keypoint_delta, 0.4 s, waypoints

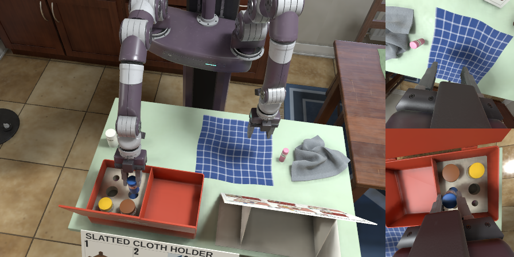R -173 1024 512, -2 94 -34, -100 0 8, 33. L 270 1005 701, -1 100 1, -100 -1 1, 59. Base. Camera 1155, 2 81 58, 100 -3 0

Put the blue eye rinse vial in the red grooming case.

R493522498494499501506499500 L500500500 B500500500
